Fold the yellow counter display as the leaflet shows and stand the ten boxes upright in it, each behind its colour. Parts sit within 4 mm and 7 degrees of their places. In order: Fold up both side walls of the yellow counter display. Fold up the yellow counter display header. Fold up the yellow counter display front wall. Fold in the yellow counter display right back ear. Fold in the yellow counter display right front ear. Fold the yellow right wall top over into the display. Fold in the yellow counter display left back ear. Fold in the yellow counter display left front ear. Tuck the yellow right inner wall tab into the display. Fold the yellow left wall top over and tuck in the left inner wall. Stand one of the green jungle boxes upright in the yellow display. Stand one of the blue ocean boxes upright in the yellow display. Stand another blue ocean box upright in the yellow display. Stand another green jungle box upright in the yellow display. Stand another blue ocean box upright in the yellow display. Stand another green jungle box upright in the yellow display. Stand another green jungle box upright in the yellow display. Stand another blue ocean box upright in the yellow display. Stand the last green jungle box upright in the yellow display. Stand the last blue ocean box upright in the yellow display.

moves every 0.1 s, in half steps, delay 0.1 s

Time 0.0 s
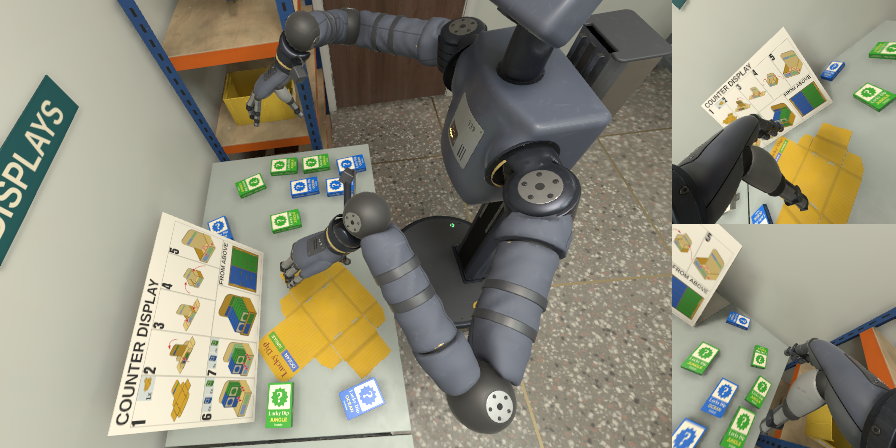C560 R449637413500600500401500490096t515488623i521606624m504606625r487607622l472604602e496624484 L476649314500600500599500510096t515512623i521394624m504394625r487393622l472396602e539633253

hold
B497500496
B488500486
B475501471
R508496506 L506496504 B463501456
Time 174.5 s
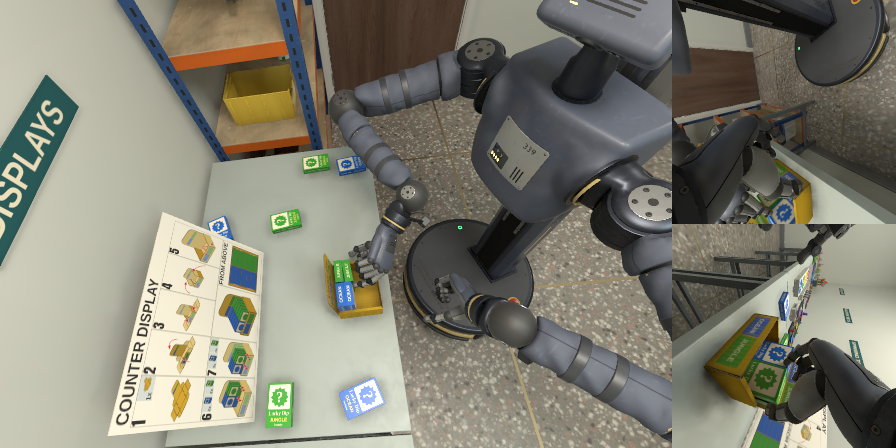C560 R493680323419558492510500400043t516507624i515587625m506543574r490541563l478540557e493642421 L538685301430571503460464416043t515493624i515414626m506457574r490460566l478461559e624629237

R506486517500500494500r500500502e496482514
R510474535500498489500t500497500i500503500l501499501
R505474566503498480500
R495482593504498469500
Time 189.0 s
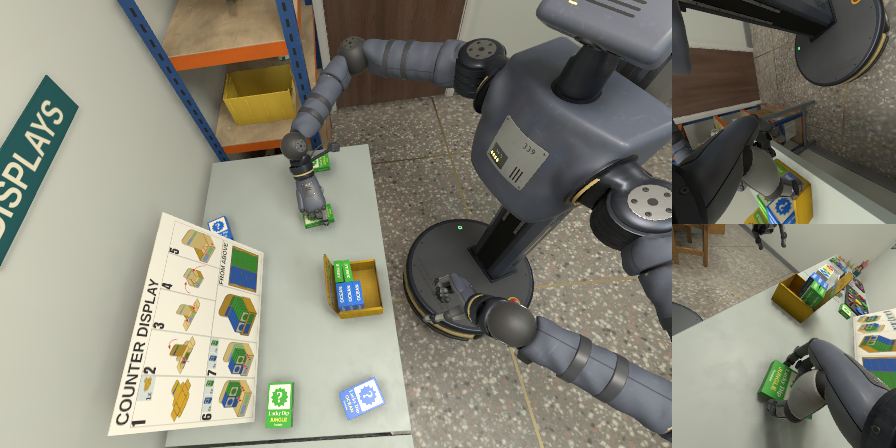C560 R471698375508600502521501402035t516512624i515580626m506544564r490541557l478541552e500632461 L538685301430571503460464416043t515493624i515414626m506457574r490460566l478461559e624629237

Rt500497500i500503500
Rt500496500i500504500
Rt500492500i500509500m500500504r500499503l501499502
Rt500494500m500500506r500498503l501498503
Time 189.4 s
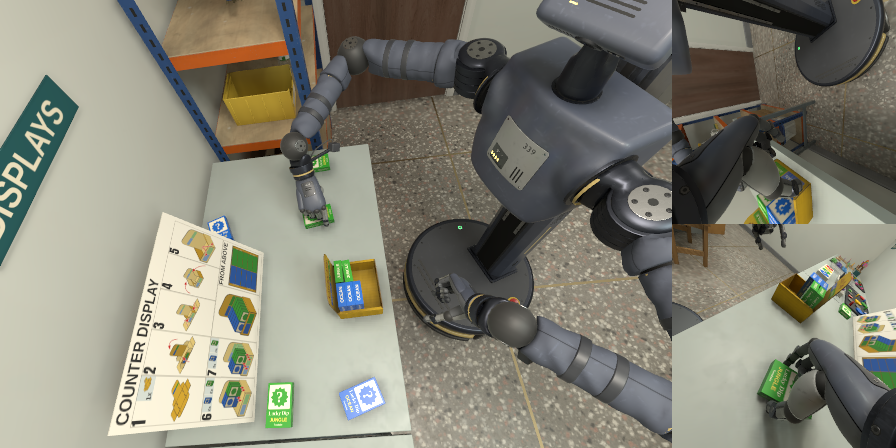C560 R471698375508600502521501402039t515509624i515583626m506544565r490541558l478540553e500632461 L538685301430571503460464416043t515493624i515414626m506457574r490460566l478461559e624629237

Rm500500506r500498503l501499505
Rm500500505r500500502
Rr500500502
Rm500500502r500500502l500500502
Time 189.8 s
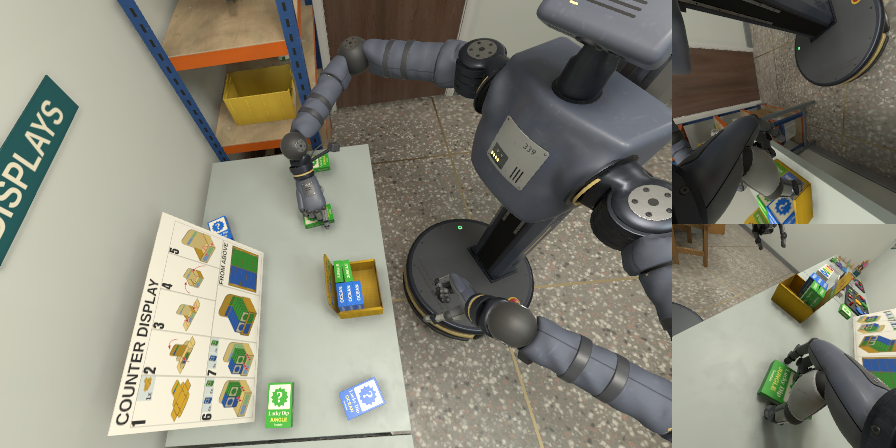C560 R471698375508600502521501402049t515503624i515591626m506544572r490539562l479539557e500632461 L538685301430571503460464416043t515493624i515414626m506457574r490460566l478461559e624629237

Ri501500500r500500502
hold
Rr500500502
R498500501r500501502
R484500497501500496500
R468498494503500490500
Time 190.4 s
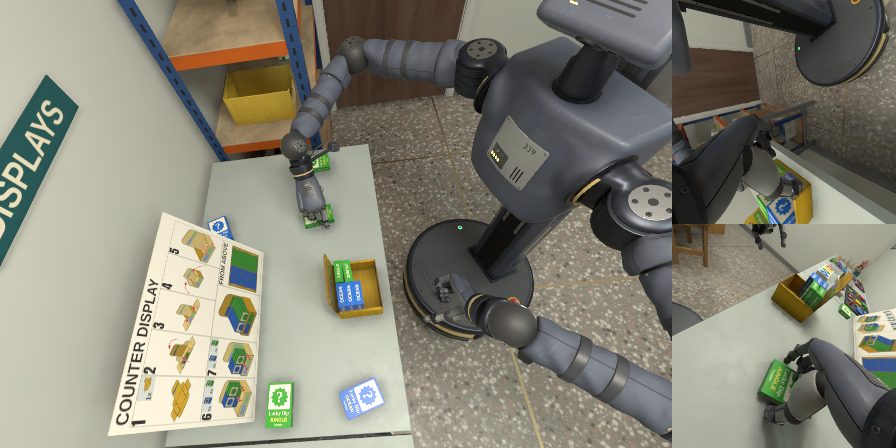C560 R470698375509600502521501402049t515503624i515591626m506544574r491540566l479539559e500632461 L538685301430571503460464416043t515493624i515414626m506457574r490460566l478461559e624629237

R449500488505500483500
R438500486503500480500
R447498487502500482500
R461498491504500488500
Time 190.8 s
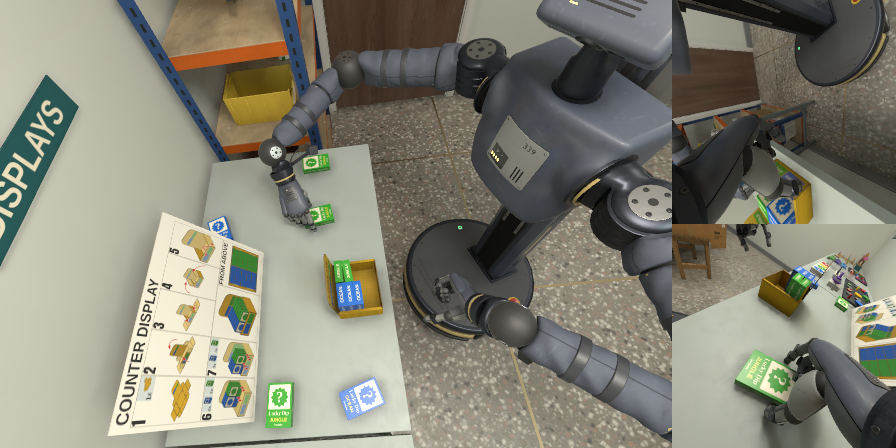C560 R461698373519598504521500402049t515503624i515591626m506544574r491540566l479539559e496634450 L538685301430571503460464416043t515493624i515414626m506457574r490460566l478461559e624629237

R479498495
R491500499
R499500503500500500500
hold
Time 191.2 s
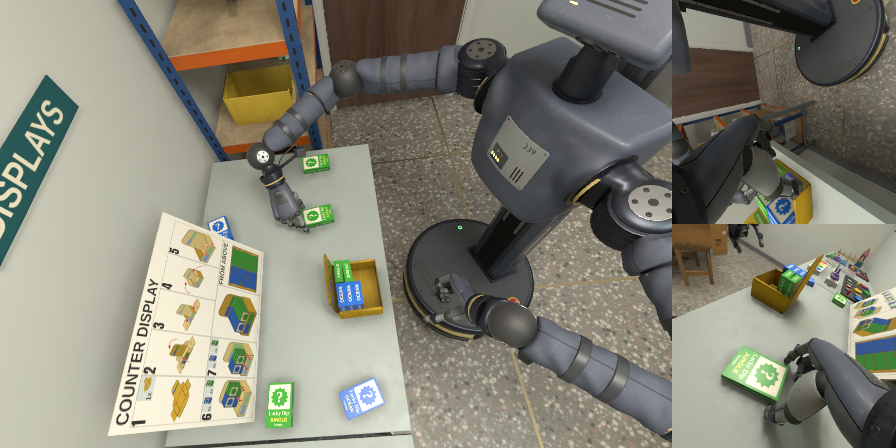C560 R456697372525597506521501402049t515503624i515591626m506544574r491540566l479539559e494636442 L538685301430571503460464416043t515493624i515414626m506457574r490460566l478461559e624629237

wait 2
R500500500t500504500i500497500
Ri500498500r499500499l500501500
Rt500509500i500493500m500500497r499500497l500501498
Rt500506500m500500501r499500500l500500501
R500500500t500512500i500489500m500500501r500500501l500500501
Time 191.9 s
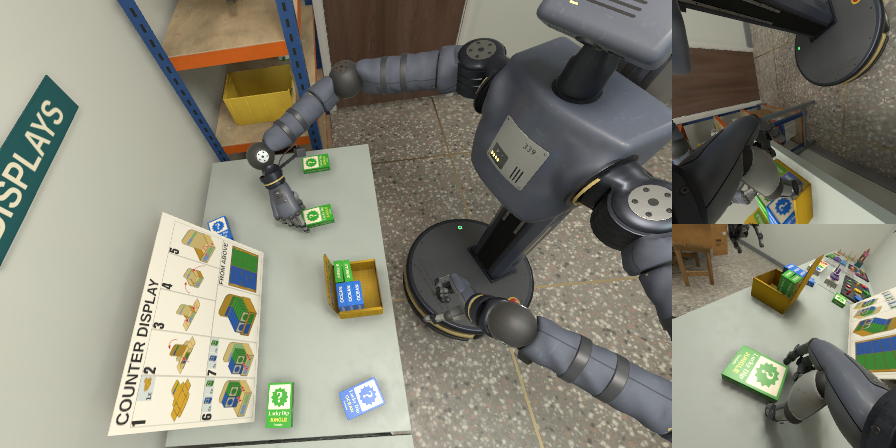C560 R456698372525597506521501402043t515507624i516588626m506544573r490540565l479539559e494636442 L538685301430571503460464416043t515493624i515414626m506457574r490460566l478461559e624629237

Rt500511500i500489500
Rt499505500i499493500
Rt500501500i500497500m500500499r500500499l501500499
Rt501506499i501493499m500500497r500500497l501500497
R500498500t501507499
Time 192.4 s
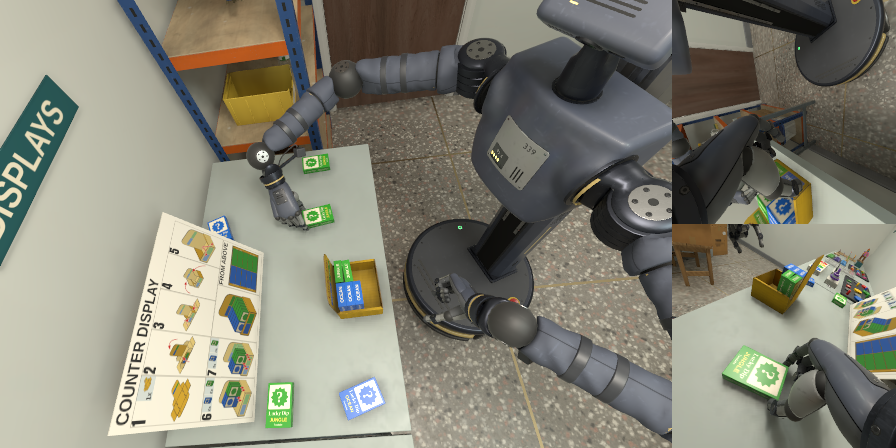C560 R456697372525597506521501402034t515513625i515581626m506544574r490540566l478539560e494636442 L538685301430571503460464416043t515493624i515414626m506457574r490460566l478461559e624629237

R502480499498500501500t501510499i501491499m500500497r500500497
R504458499498502505500t500510499m500500497r500500497l501500497e500474519
R511444494496502518500m500500497e506460540
R519440489494502530500m500500497r500500497
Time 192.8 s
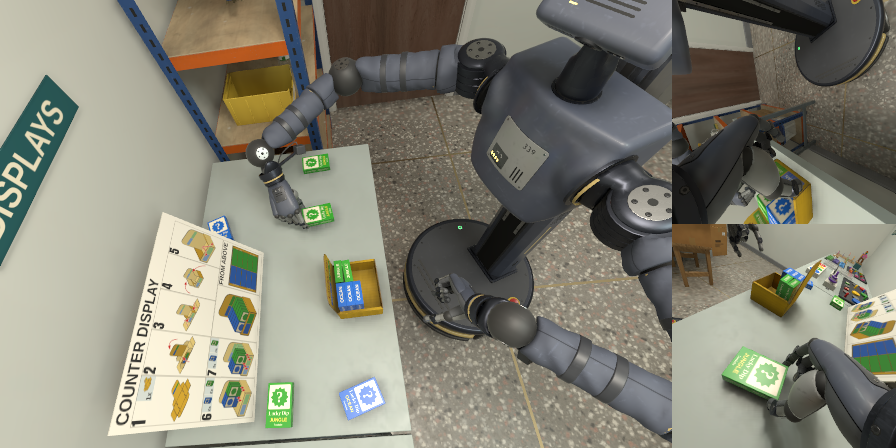C560 R456693372524597505521500402034t515513624i515580626m506544570r490540563l479539556e494633444 L538685301430571503460464416043t515493624i515414626m506457574r490460566l478461559e624629237

R524442485494502536500i500491499m500500497r500500497l500500498
R527448482492502537500
R532456476492502537500m500500497r500501497l500501498
R537462472492504537500
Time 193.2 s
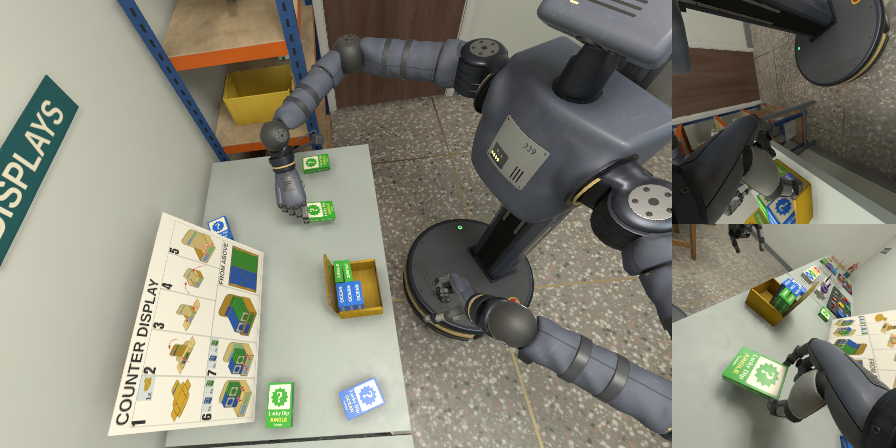C560 R460682369499600500519501402033t515513624i515580625m506544567r490540559l479539553e497625456 L538685301430571503460464416043t515493624i515414626m506457574r490460566l478461559e624629237

R540464469494502536500m500500497
R541468466493502534500m500501498r500501498l500501499e510466517
R543474466493502534500e505468507 Le499496498
R545476465494502536500
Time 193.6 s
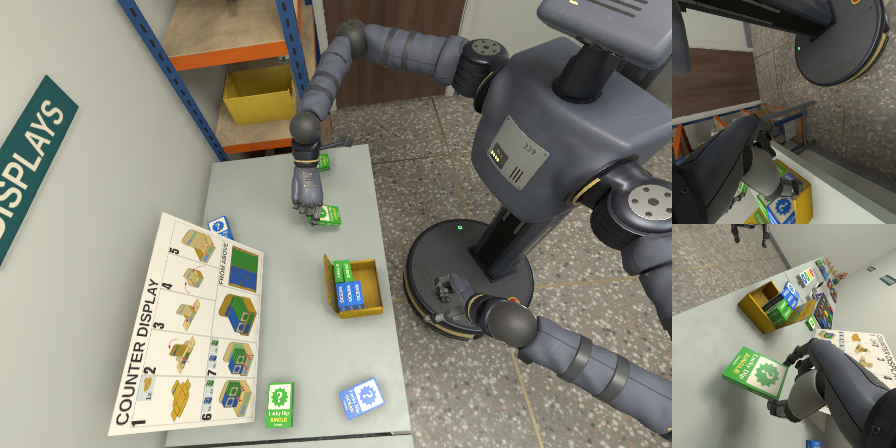C560 R467674362472596496517500401034t515513624i515580625m506544564r490541557l479540552e500619461 L538685301430571503460464416043t515493624i515414626m506457574r490460566l478461559e624630237

R544478463494502536500r499502499l500501499
R544484463494502536500
R544484463494502538500
R543484461494502538500
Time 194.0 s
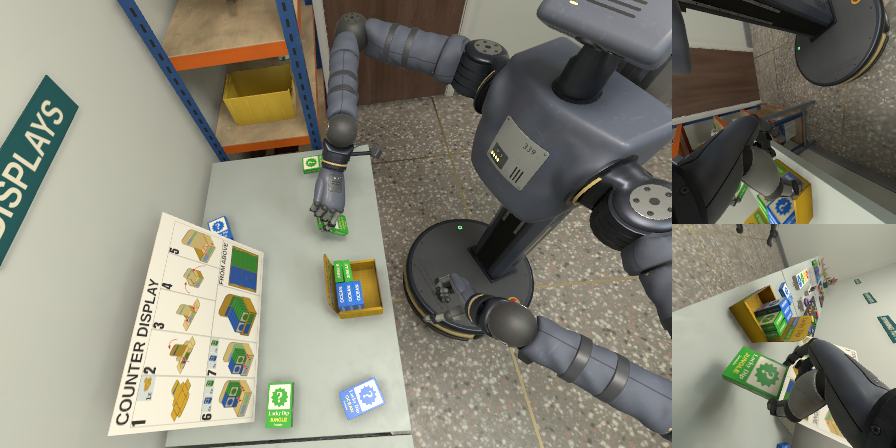C560 R475669354448585492515500401034t515513624i515580625m506545563r490543556l478542551e499616460 L538685301430571503460464416043t515493624i515414626m506457574r490460566l478461559e624629237

R543484461493504539500
R543488461493504539500
R543490461494502538500
R543492459496502537500
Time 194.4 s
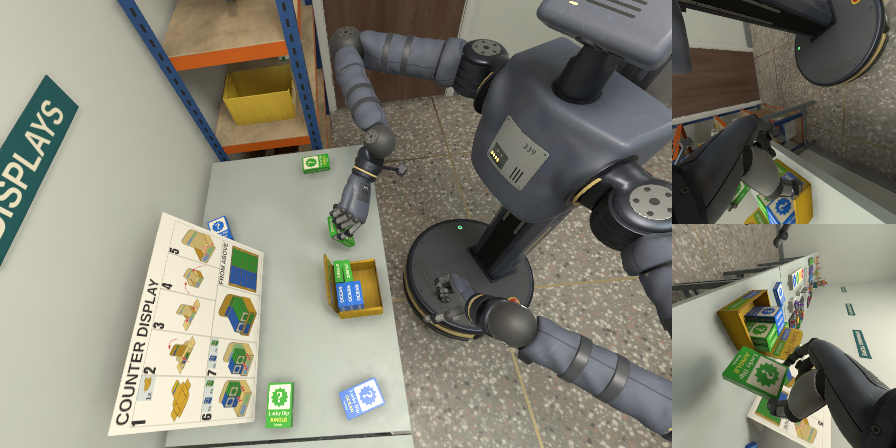C560 R484665346426567490513500401034t515513624i515580625m506545563r490543556l478542551e495621451 L538685301430571503460464416043t515493624i515414626m506457574r490460566l478461559e624629237

R545494459496502537500
R545496460494502538500
R543498459494502538500e492528401
R543500459496504537500e497524395
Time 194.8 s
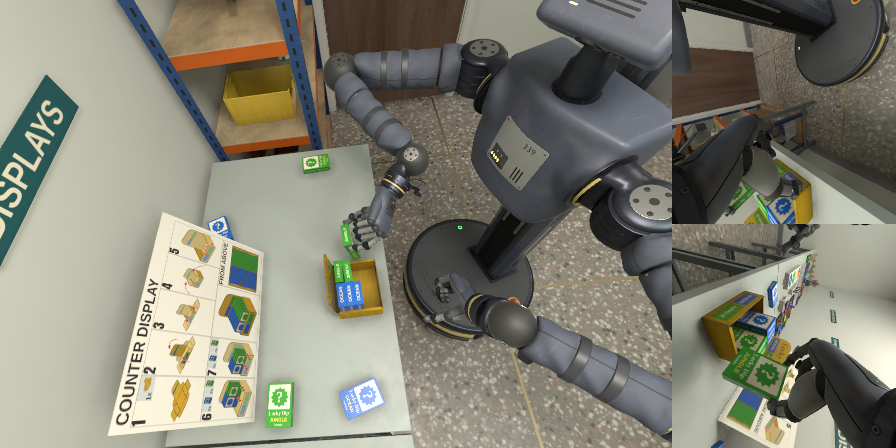C560 R492663338413547490512500401034t515513624i515580625m506545563r490543556l478542551e491627433 L538685301430571503460464416043t515493624i515414626m506457574r490460566l478461559e624629237

R540502456496504537500e503522395
R536506458496502536500
R521508463497502529500
R505512473498502518500
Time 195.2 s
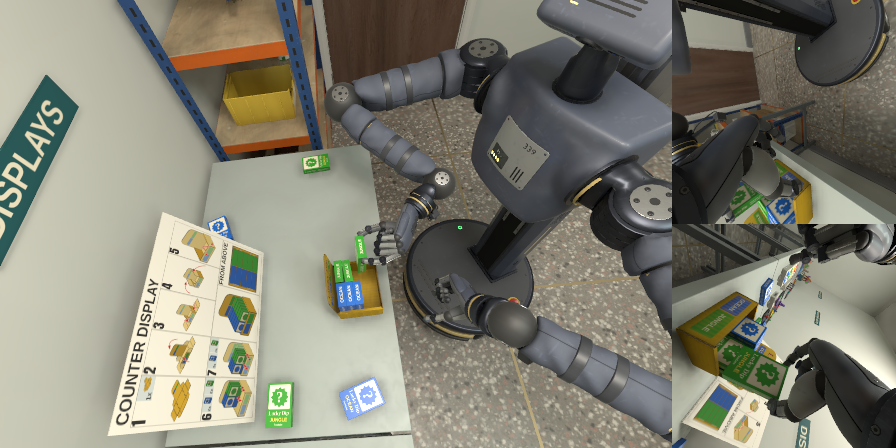C560 R500662329403522490510500400034t515513624i515580625m506545563r490543556l478542551e492632412 L538685301430571503460464416043t515493624i515414626m506457574r490460566l478461559e624629237

R497510486499500509500
hold
R500502500
hold
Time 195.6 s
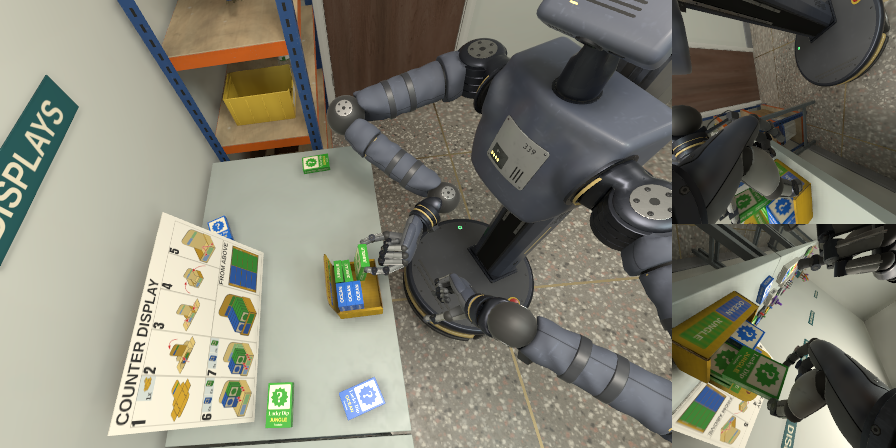C560 R502664324401510491509499400034t515513624i515580625m506545563r490543556l478542551e493635406 L538685301430571503460464416043t515493624i515414626m506457574r490460566l478461559e624629237

R500500500
Rt499509499i501491499
hold
hold
R497506497
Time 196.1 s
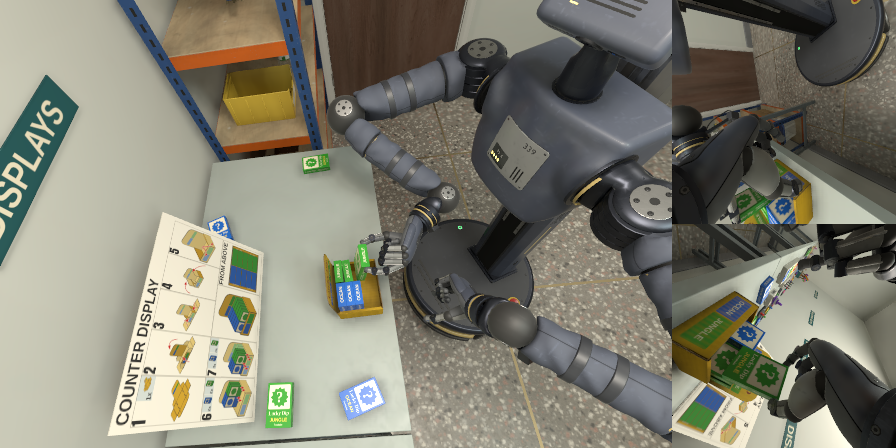C560 R502664324401510491509500400034t515513624i515580625m506545563r490543556l478542551e493635406 L538685301430571503460464416043t515493624i515414626m506457574r490460566l478461559e624629237

R493512492503500501500
R494524494
R499534498500500500500
R501550502
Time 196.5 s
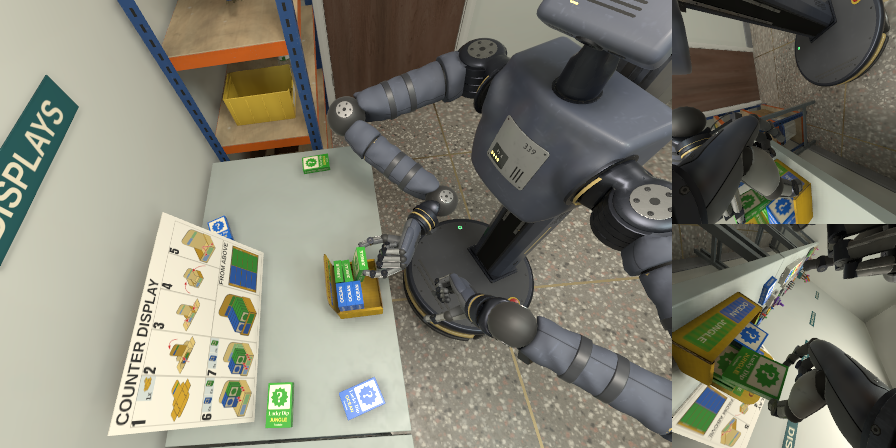C560 R500667323401510491509501400034t514513624i515580625m506545563r490543556l478542551e493636406 L538685301430571503460464416043t515493624i515414626m506457574r490460566l478461559e624628237

R501558502e510554509
R498552501e510552511
R496536499
R492520501
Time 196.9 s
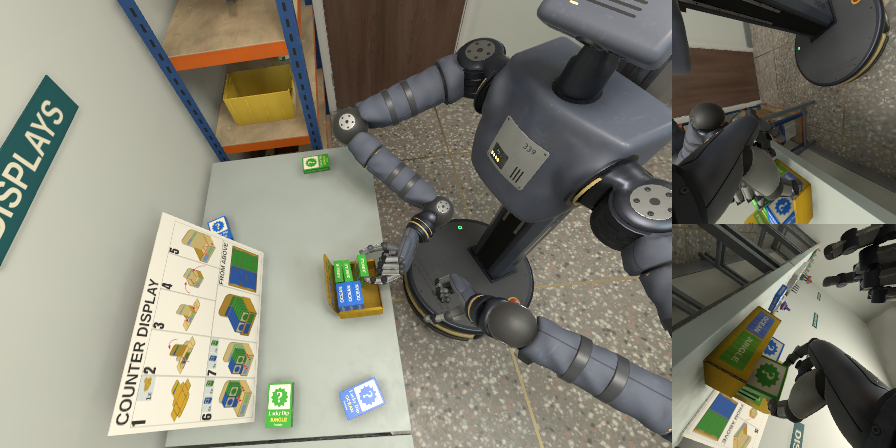C560 R500678323401510491509500400034t514513624i515580625m506545563r490543556l478542551e495645407 L538685301430571503460464416043t515493624i515414626m506457574r490460566l478461559e624629237

R490510501
R492504501
R496504499
Rt501509499
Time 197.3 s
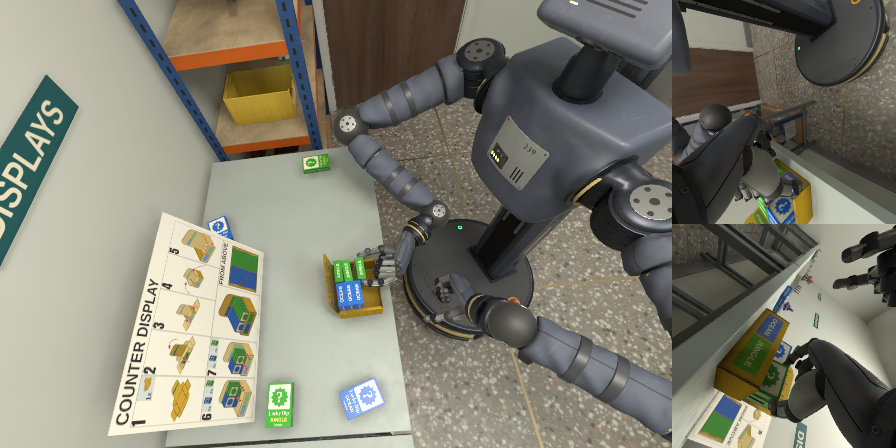C560 R499681323401510491509500400034t514513624i515580625m506545563r490543556l478542551e495647408 L538685301430571503460464416043t515493624i515414626m506457574r490460566l478461559e624629237

R500502500t501507500i501493500
Rt500502500i500498500
Rt500499500i500501500
Rt500498500i500502500
Rt500497500i500503500
